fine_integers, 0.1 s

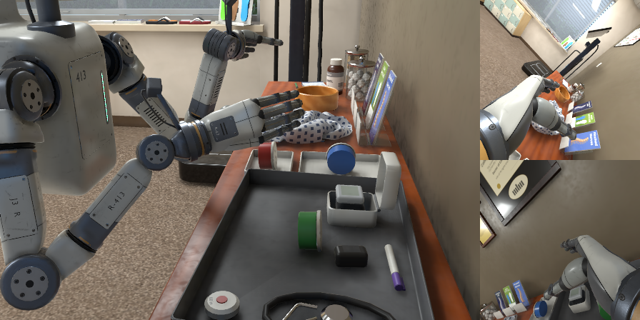R 426 16 277, 42 90 -7, 84 -36 40, 96, tips 15 -12 123, 21 106 124, 4 106 125, -13 107 122, -28 104 102. L 372 453 333, 75 64 -15, 66 -75 4, 96, tips 15 12 123, 21 -106 124, 4 -106 125, -13 -107 122, -28 -104 102. Camera 516 -793 505, -16 91 -38, 99 17 -1
42630,1634,27744,-14304,-14032,-17457,9600,1492,-1200,12307,2112,10562,12425,393,10631,12533,-1256,10666,12164,-2816,10434,10224,37164,45304,33311,-19588,-7736,-17065,9600,1504,1195,12310,2112,-10563,12425,396,-10616,12531,-1257,-10692,12153,-2815,-10436,10223

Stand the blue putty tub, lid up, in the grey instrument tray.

42630,1634,27744,-14304,-14032,-17457,9600,1492,-1200,12307,2112,10562,12425,393,10631,12533,-1256,10666,12164,-2816,10434,10224,37164,45304,33311,-19588,-7736,-17065,9600,1504,1195,12310,2112,-10563,12425,396,-10616,12531,-1257,-10692,12153,-2815,-10436,10223
